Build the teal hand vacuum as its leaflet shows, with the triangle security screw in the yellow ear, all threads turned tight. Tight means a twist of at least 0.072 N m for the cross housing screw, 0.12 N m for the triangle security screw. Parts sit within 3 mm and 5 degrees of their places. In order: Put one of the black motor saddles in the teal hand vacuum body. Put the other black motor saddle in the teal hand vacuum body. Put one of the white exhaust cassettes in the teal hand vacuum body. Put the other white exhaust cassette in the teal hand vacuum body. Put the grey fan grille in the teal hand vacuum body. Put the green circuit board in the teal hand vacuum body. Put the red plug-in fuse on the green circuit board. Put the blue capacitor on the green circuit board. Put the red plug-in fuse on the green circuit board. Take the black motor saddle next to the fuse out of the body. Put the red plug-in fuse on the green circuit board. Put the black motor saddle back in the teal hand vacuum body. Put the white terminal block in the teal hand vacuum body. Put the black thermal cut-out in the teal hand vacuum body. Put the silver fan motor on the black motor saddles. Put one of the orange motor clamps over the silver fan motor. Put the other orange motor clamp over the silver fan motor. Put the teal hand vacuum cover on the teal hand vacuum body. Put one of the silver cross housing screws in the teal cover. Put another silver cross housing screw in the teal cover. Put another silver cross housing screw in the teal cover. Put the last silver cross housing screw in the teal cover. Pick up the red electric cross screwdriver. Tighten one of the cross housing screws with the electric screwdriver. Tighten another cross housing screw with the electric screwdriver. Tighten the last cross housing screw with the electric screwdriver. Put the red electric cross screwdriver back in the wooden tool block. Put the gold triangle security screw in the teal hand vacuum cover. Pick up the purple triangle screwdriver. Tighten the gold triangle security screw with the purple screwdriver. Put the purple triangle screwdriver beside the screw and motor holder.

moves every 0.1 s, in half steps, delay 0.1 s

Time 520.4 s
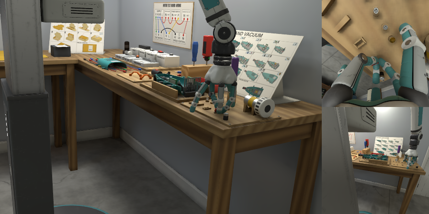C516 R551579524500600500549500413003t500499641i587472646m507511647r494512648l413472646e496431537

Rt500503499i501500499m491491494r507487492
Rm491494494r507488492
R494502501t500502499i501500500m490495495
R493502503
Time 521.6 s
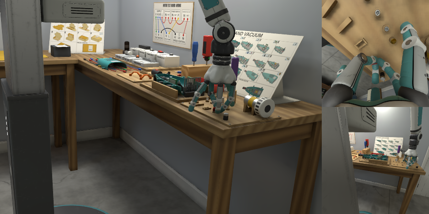C516 R551579525500600500549500413003t500497642i589471646m505510647r492512648l412471646e495431537

Rm496499498r507492494
Rt500501499m499499499r503497498
Rt500499500m500501500r500501500
R497500501m500501500
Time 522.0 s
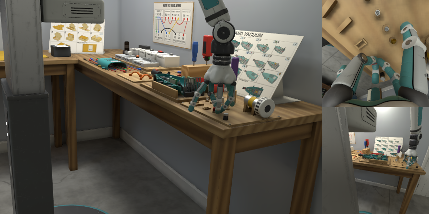C516 R551579525500600500549500413003t500498642i589471646m506510647r492512649l412471646e495431537

Rt500498501m500501500r500501500
Rm501501500
R498500499t500498500r499500499
Rt500498500m501501500
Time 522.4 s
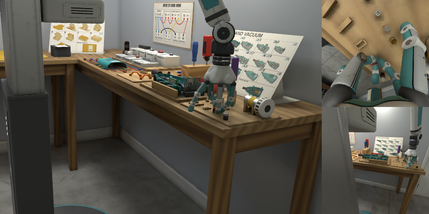C516 R550579525500600500549500413007t500496642i589471646m507511647r491514649l412471646e495431537

Rt500498500
Rt500499500
Rt500498502i508497496r501500500l492497496
Rt500496503i513496492m500499500r501499499l487496492
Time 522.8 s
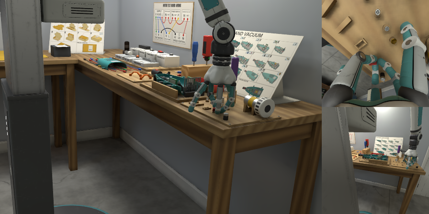C516 R551579525500600500549500413009t500494642i589471645m507512647r490513648l412471646e495431537

Rt500494503i518494488r501498499l485495491
Rt500495503i515495489r501498499l487496491
Ri512496491m501499500l488496491
Rt500498501l491497492
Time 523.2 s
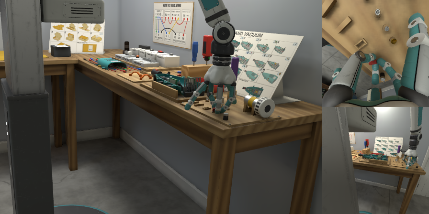C516 R551579525500600500549500413011t500488646i606465634m507511647r491512647l396466636e495431537

Ri504499496l493498494
Ri502499498
hold
hold
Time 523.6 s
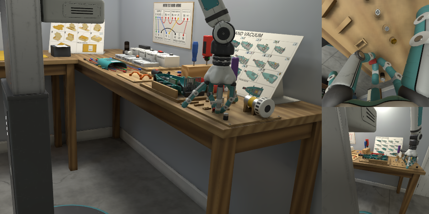C516 R551579525500600500549500413011t500487646i612464630m508511647r492512647l388463629e495431537

hold
R496496502
hold
R498496503
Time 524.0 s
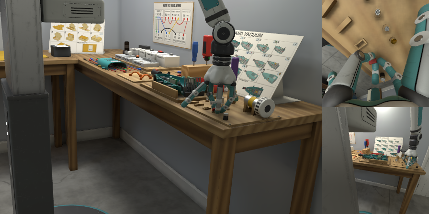C516 R550579525500600500549500413011t500487646i613463629m508511647r492512647l387463629e495431537

R498496503
R497496505
hold
R498496503
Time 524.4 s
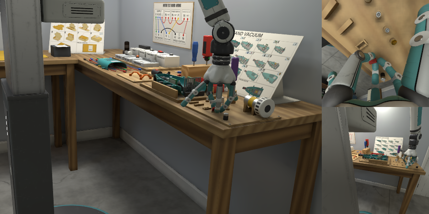C516 R550579526500600500549500413011t500487646i613463629m508511647r492512647l387463629e495430538

R498496503
R498498503
R498498503
hold
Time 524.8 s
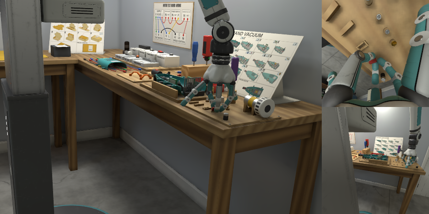C516 R550578526500600500549500413011t500487646i613463629m508511647r492512647l387463629e495430538

hold
R497498501
hold
hold
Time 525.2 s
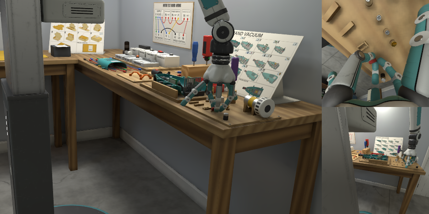C516 R550578526500600500549500413011t500487646i613463629m508511647r492512647l387463629e495430538

Rt500501500m498498500r502498500
Rm499499499r501499499
Rt500504498i498501502m497497498r503496498l502501502
R497498501t500501500i500501500m499499500r501498500l499500500
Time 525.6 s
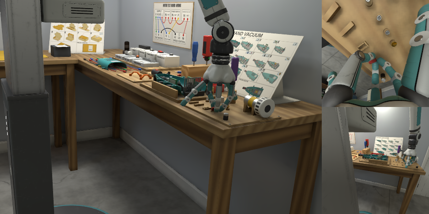C516 R550578526500600500549500413009t500488646i613463629m507509647r492510647l387463629e495430538

Rr500499500
Rt500502499i499500501m498498499r502498499l501500501
Rt500506497i495501505m496495497r504495497l505502505
Ri494502505r504495497l508502507
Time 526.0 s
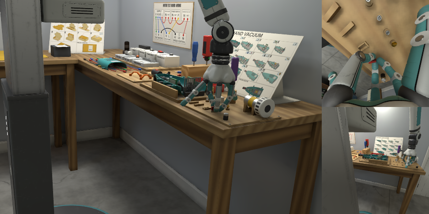C516 R550578527500600500549500413006t500489646i612464630m507508646r493509647l389464631e495430538

Ri494502505l508503507
Ri494502505l507502506
Ri494502505r504496497l505502504
Ri494502504l504501503
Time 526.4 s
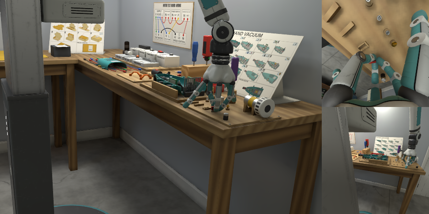C516 R550578527500600500549500413003t500491645i605466636m506506646r493508646l397467638e495430538

Ri494502504
Ri495501503
Ri494502504
hold
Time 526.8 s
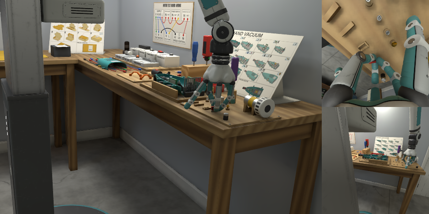C516 R550578527500600500549500413003t500491645i598468641m506506646r493508646l400467640e495430538

hold
R497496501500496500500
R497494501500490500500
R499494502500482500500
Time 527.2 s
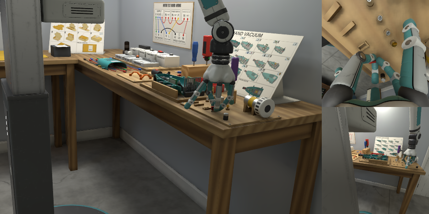C516 R550578527500600500552500415003t500491645i594470643m506506646r493508646l400467640e495430538

R499496502500476500500
R498498503500474500500
R496500502500474500500
R497500501500480500500
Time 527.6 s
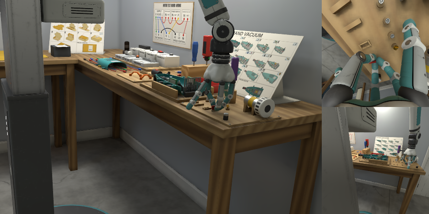C516 R550578527500600500567500426003t500491645i594470644m506506646r493508646l400467640e495430539

R497500501500488500500
R497500501
R497502501
hold
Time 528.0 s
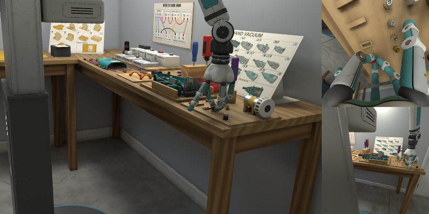C516 R550579527500600500571500430003t500491645i594470644m506506646r493508646l400467640e495430539

hold
hold
Rt500502499m498499499r502498499
Rt500501500m500499500r500499500
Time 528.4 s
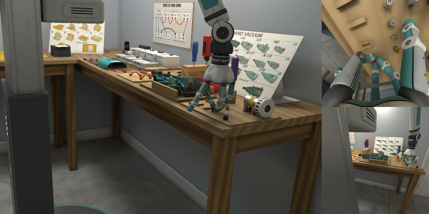C516 R550579527500600500571500430003t500491645i594470644m506506646r493508646l400467640e495430539

Rt500499500m500501500r500501500
Rm501501500r500501500
Rt500499499r500501499
Rt500498500m501502500r499501500
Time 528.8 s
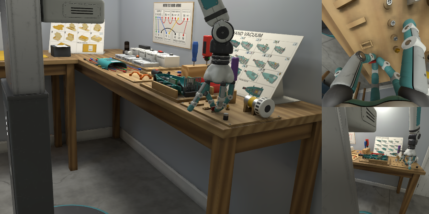C516 R550579527500600500571500430006t500489645i594470644m507507646r492509647l400467640e495430539

Rt500496500m502503500r498503500
Ri502499499m502504500r498503500l498499499
Rt500497501i510497493m502504501l494498495
Rt500498501i514496490l492497493
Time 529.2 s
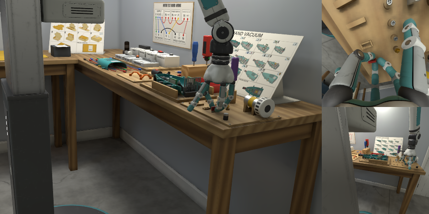C516 R550579527500600500571500430013t500486645i596469642m509510646r491512646l399467639e495430539

Ri513496491m501502501r500501500l493498494
Ri510497492m500502500l493498495
Rt500499500i506498494r500501500
Rl490497491
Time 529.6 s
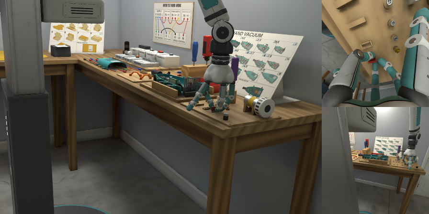C516 R550579527500600500571500430016t500484646i609465633m509513646r490513646l394465635e495430539

Rl495498495
Ri502499498l495499496
Rl498499498
hold
hold
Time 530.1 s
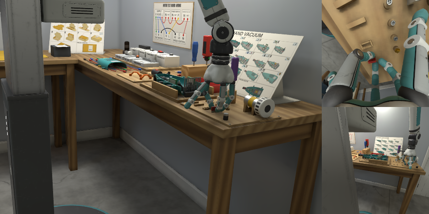C516 R550579527500600500571500429017t500484646i607465634m509513646r490513646l388463629e495430539

R497496501501510498500
R497494501501522498500
R496494500500526500500
R494494501500526500500
